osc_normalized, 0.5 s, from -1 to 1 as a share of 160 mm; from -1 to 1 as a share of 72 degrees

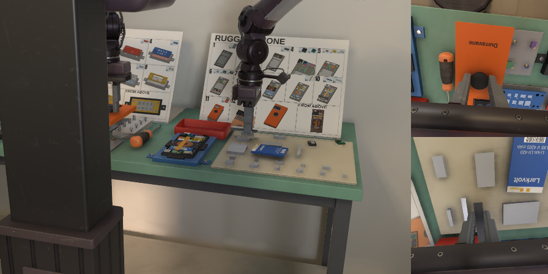R 526 -196 898, 0 0 -100, -100 1 0, 13. L 411 158 953, 0 0 -100, 0 100 0, 28. Base. Camera -723 -377 1283, 92 22 -31, 24 -97 2

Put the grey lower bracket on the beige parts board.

[-0.002, 0.000, -0.138, 0.000, 0.000, 0.000, 1.00, 0.000, 0.000, 0.000, 0.000, 0.000, 0.000, 1.00, 0.000, 0.000, 0.000]
